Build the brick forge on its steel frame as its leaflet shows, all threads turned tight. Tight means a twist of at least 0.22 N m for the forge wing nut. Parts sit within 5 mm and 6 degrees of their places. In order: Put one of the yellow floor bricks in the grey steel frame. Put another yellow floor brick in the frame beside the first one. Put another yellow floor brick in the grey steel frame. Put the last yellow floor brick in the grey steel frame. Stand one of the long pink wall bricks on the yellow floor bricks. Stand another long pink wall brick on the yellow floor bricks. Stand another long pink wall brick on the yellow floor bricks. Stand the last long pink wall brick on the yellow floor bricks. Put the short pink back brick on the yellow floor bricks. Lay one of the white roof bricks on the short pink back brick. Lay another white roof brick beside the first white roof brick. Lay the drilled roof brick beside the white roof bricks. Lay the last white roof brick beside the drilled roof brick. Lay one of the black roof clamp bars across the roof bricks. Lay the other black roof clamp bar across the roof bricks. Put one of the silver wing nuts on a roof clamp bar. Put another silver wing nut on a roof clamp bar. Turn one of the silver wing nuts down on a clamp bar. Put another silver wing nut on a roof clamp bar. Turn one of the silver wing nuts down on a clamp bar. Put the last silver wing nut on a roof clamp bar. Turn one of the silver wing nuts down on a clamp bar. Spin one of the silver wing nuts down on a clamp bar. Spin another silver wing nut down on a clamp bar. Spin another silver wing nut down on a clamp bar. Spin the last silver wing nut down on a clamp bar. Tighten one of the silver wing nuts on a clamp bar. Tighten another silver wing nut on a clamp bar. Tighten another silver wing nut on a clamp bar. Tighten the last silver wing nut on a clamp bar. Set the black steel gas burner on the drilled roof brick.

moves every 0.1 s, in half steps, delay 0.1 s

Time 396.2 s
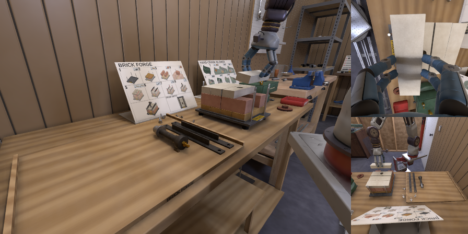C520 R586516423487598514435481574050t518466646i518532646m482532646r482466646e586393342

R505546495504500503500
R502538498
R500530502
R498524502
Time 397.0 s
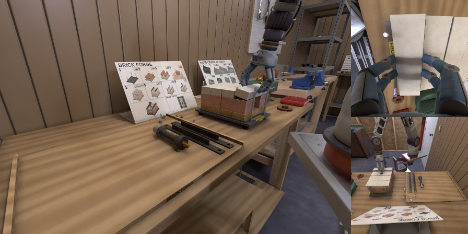C520 R585528424486598516435479573050t518466646i518532646m482532646r482466646e587397350

hold
R502498498502500502500
R502500498
R502500498500500500500
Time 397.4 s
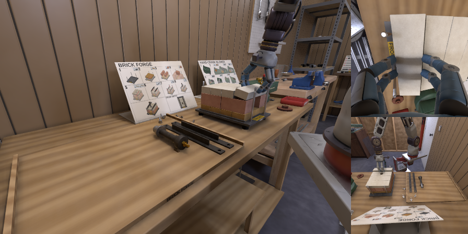C520 R586528424485597517436478573050t518466646i518532646m482532646r482466646e587397350

hold
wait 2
R500502500t500514497i500478495m500478495r500523495
Rt499500500i500499500m500499500r500501500
R500498498t500499500i500501500m500501500r500499500
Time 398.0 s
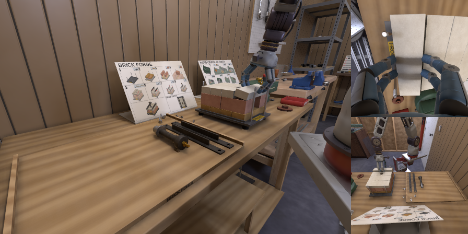C520 R586529424486598516436478573051t518466646i518533646m482533647r482466646e587397350

R500490498
R500468500t501500500
R496446499500498500500t500499500i500501500m500501500r500499500
R484442487501488496500t500495500i500506500m500506500r500495500
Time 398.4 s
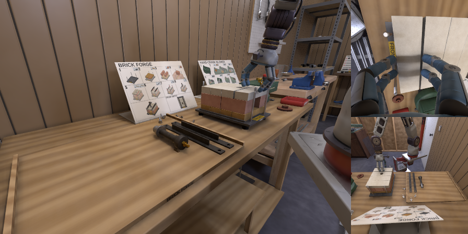C520 R586524423485598516435478573054t519464646i518534646m482534646r482464646e587394345

R469448477501476494500t500493500i500508500m500508500r500493500
R460468469501468494500t500495500
R457490467499466492500m500504500
R455500464499464492500
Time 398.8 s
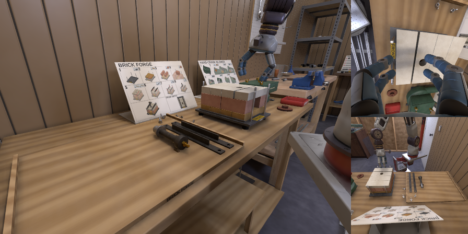C520 R579515418487598515422481559067t518458646i518541646m482541646r482458646e583390337

R455502464501464492500
R455502464501464492500
R455506464499464494500
R455510464499464494500
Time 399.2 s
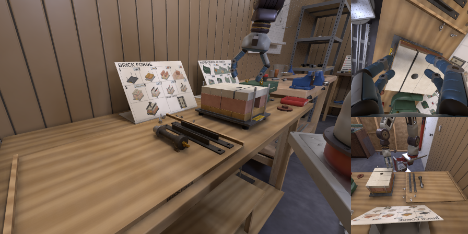C520 R569515410490599512408486536068t518458646i518542646m482542646r482458646e579389332

R455516464499464494500
R455520464499464494500
R455524464499464494500
R455528464499464494500
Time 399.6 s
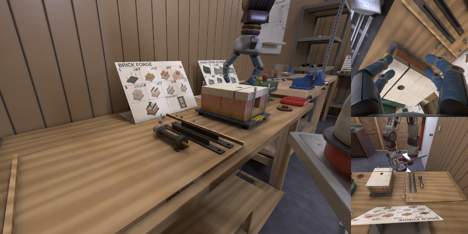C520 R559519402492599509401491509068t518458646i518542646m482542646r482458646e575388331

R455536464499464494500
R455542464499464496500
R455546464497464495500
R455550464497464495500
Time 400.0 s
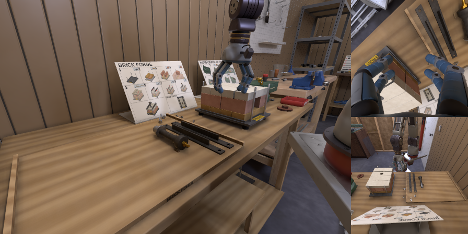C520 R549527394495600506402496482068t518458646i518542646m482542646r482458646e569390335

R453552464497464495500
R453552464497464495500
R455554462497464495500
R455554464496464497500
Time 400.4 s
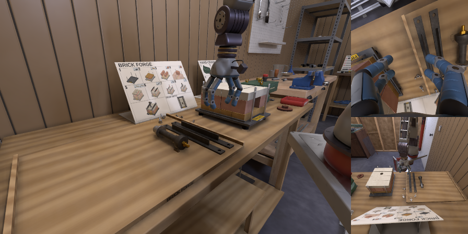C520 R538539386498600503410499456068t518458646i518542646m482542646r482458646e559395342

R457550467496466497500
R466540472498472498500
R475528480498480500500
R487514492
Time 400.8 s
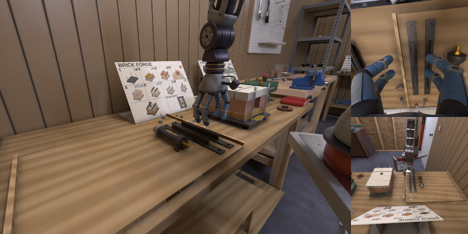C520 R530549379500600500423500436068t518458646i518542646m482542646r482458646e550400346

hold
R500500500500500500500
hold
hold
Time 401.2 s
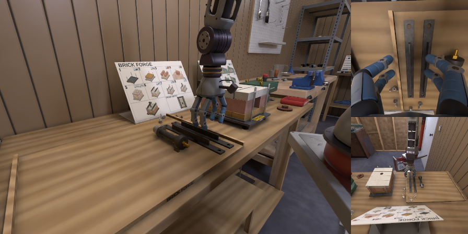C520 R529550379500600500425500434068t518458646i518542646m482542646r482458646e550400346

R492504509t500502500i500498500m500498500r500502500
R485508516t500505500i500495500m500495500r500505500
R483512519
R483510519t500505500i500495500m500495500r500505500
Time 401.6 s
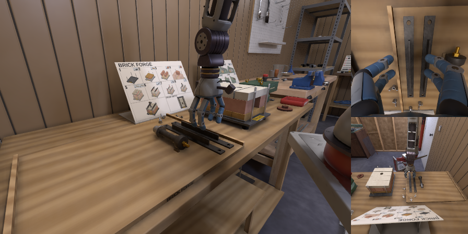C520 R527551381500600500425500434062t518461646i518539646m482539646r482460646e548402349

R483512519t500505500i500495500m500495500r500505500
R483512519500498502500i500495500m500495500r500505500
R485514516t500504500i500495500m500495500r500505500
R490516513500500500500t500504500i500495500m500495500r500505500
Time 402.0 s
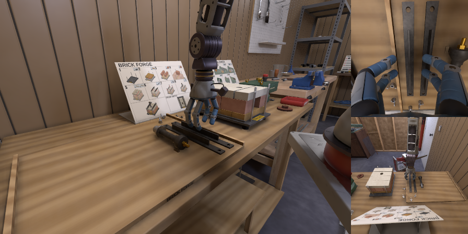C520 R523554385499600499425499434051t518466646i518534646m482534647r482466646e545405352

R490518511t500504500i500495500m500495500r500504500
R493520507t500504500i500496500m500495500r500505500
R495516503t500504500i500495500m500495500r500504500
R498512502t500504500i500496500m500495500r500504500
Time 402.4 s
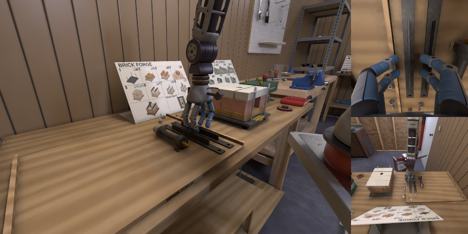C520 R522558387500600499425499434041t518471646i518528646m482528647r482471646e543408355

R500506500t500504500i500496500m500495500r500504500
R500502500t500504500i500496500m500495500r500504500
Rt500504500i500496500m500495500r500504500
Rt500504500i500496500m500495500r500504500
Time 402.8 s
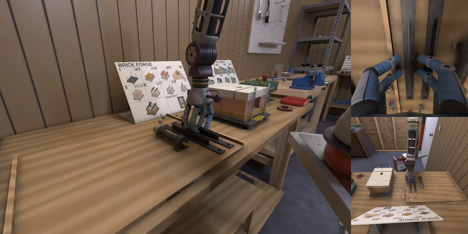C520 R521559387499600499425499434031t518477646i518523646m482522647r482476646e543409356

Rt500504500i500496500m500495500r500504500
Rt500504500i500496500m500495500r500504500
Rt500504500i500496500m500495500r500504500
Rt500504500i500496500m500495500r500504500
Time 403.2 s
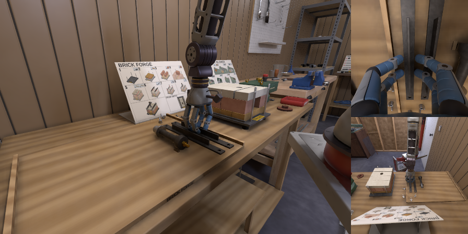C520 R521559387499600499425499434021t518482646i518519646m482516647r482480646e543409356

Rt500504500i500496500m500495500r500504500
Rt500504500i500496500m500495500r500504500
Rt500504500i500496500m500495500r500504500
Rt500504500i500496500m500495500r500504500
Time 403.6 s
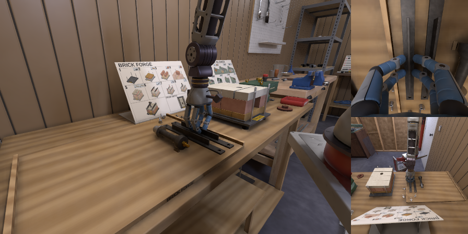C520 R521559387499600499425499434011t518487646i518514646m482511647r482485646e543409356

Rt500504500i500496500m500495500r500504500
Rt500504500i500496500m500499499r500504500
Rt500499500i500496500m500500499r500504500
Ri500496500r500504500
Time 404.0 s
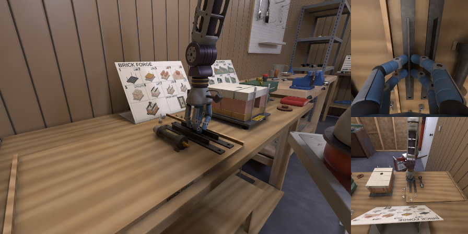C520 R521559387499600499425499434003t518490647i518510646m482509647r482489646e543409356

Rt500501500i500499500m500498500r500501500
Rt500512496i500485493m500484493r500515493
Rt500522489i500472483m500470483r500528483
Rt500527483i500464474m500463473r500537474
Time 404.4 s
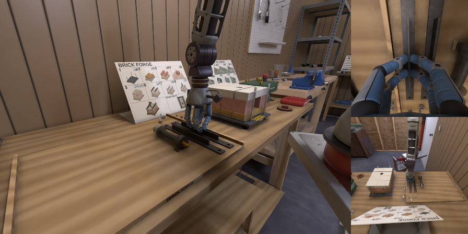C520 R521559387499600499425499434000t518492646i518507646m482507646r482492646e543409356

Rt500526484m500464474r500536475
R502494500r500535476
R505474505t500525485i500465476
R514450514
R531436533
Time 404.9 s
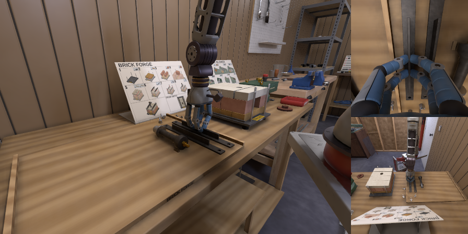C520 R522556388499600499425499434000t519493646i518507646m482506646r482492646e546406353

R547428550
R555428560
R557432562
R557436562
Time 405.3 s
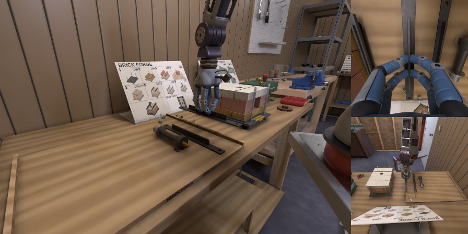C520 R533541399499600499425499434000t519493646i518507646m482506646r482492646e558399350

R557436562
R557436562
R559438562
R560442564
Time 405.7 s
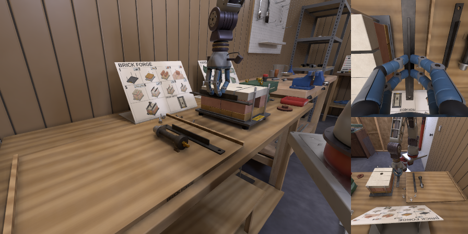C520 R545527413499600499425499434000t519493646i518507646m482506646r482492646e566397348

R562448567
R566464569
R569480574
R571492576
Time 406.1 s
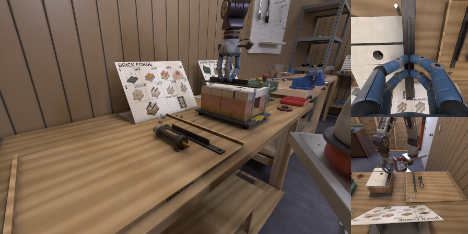C520 R560518427499600499425499434000t519493646i518507646m482506646r482492646e573399353

R573496577
R573498577502502498500
R567498574
R554496557
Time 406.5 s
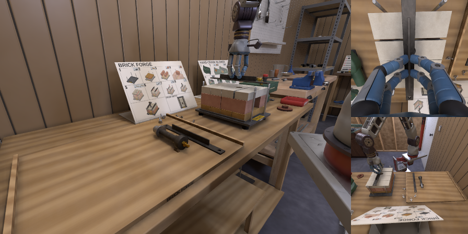C520 R576518444499600500425499434000t519493646i518507646m482506646r482492646e580406364

R538496541
R519498521
hold
R500496500
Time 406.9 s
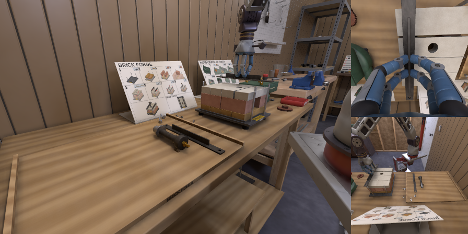C520 R583518452500600500425500434000t519493646i518507646m482506646r482492646e582409368

hold
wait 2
R500500500500498498500
R500504498498496498500
R498508498
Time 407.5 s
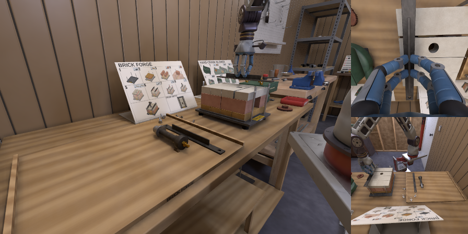C520 R583518452501600500425500434000t519493646i518507646m482506646r482492646e582410368

R500508500
R500508500
R500508500t500525484r500534477
R500510500
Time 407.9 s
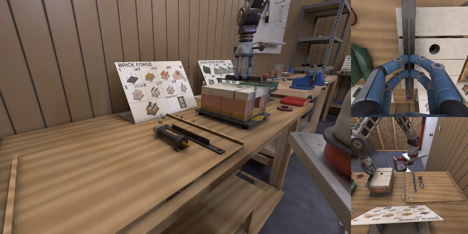C520 R583520451501600499426500433000t519493646i518507646m482506646r482492646e582411369

R500510500
R500508500
R500508500
R500508500
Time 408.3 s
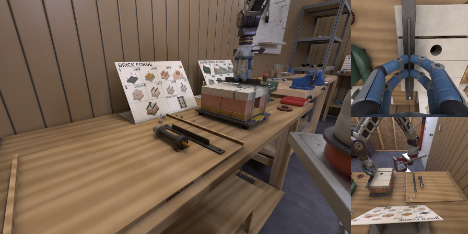C520 R582523452501600499426500433000t519493646i518507646m482506646r482492646e582411370

R500508500
R500506498
R500504500
R500502500
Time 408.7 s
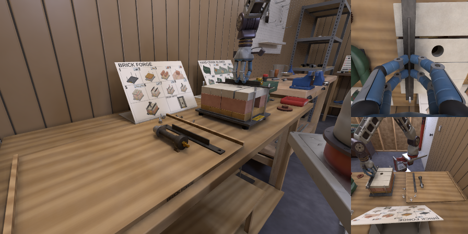C520 R582525451501600499426500433000t519493646i518507646m482506646r482492646e582412370

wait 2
Rt500515492i500479489m500478488r500521489
R500500500t500501499i500498499m500498499r500502499
R500494500t500499500i500501500m500501500r500499500
R500488500
R497466495t500500499
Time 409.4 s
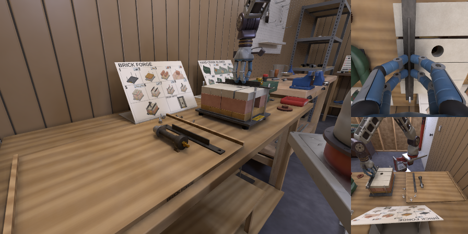C520 R582524451501600499426500433003t519490646i518509646m482508646r482490646e582412370

R490450486t500500499i500500499m500500499r500500499
R470460461t500496500i500505500m500505500r500496500
R450484435t500491501i500509501m500510501r500491501
R438500419t500491501i500510501m500511501r500491501
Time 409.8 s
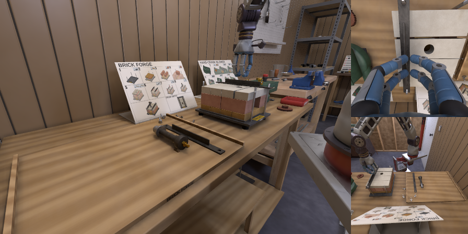C520 R578516445501600500426500433007t519488646i518511646m482510646r482488646e579404362

R436510417
R435514416
R436516417t500499500
R436518417
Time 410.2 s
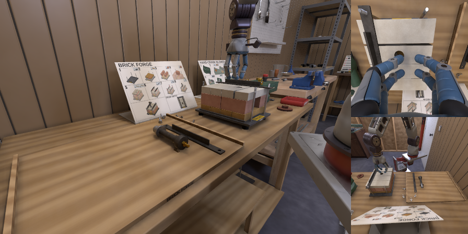C520 R563518427501600500426501433023t519481646i518519647m482520647r482481647e573397351

R436518417
R438524417
R440530421500500502500
R441540424
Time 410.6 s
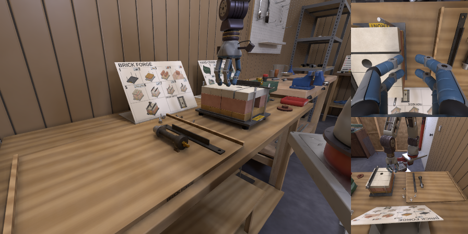C520 R550523409501600500426501433023t519480646i518520647m482520647r482480647e567394343

R443548426
R445552426
R445550428500502502500
R443550428
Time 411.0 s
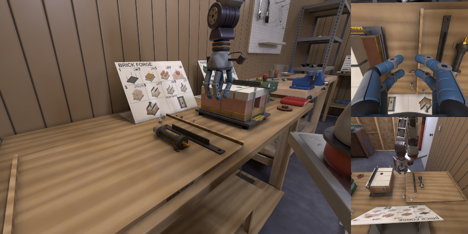C520 R537534393501600500425500433023t519480646i518520647m482520647r482480647e559395341

R443552426
R445550426
R448548431
R460542447
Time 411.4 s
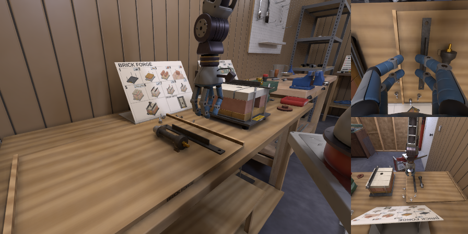C520 R525545377500600500425500434023t519480646i518520647m482520647r482480647e548398341

R473530465
R486516484
hold
hold
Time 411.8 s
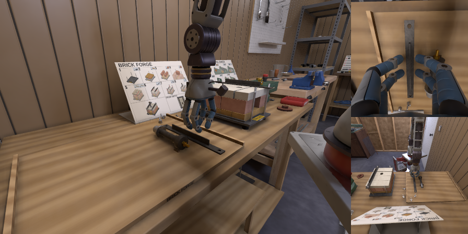C520 R519550370500600500425500434023t519480646i518520647m482520647r482480647e543400342

hold
R483514519t500501500i500498500m500498500r500502500
R465528539t500504500i500495500m500495500r500505500
R465536541m500495500
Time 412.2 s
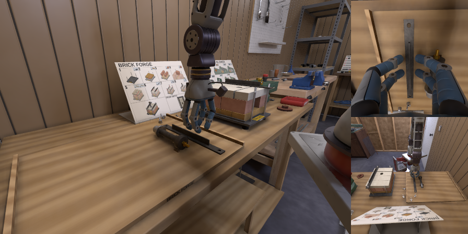C520 R517553373500600500425500434022t519481646i518519647m482519647r482481647e540403345

R475534530500500502500t500504500i500495500m500495500r500505500
R483526518t500504500i500495500m500495500r500505500
R493514507t500504500i500495500m500495500r500505500
Rt500504500i500495500m500495500r500505500
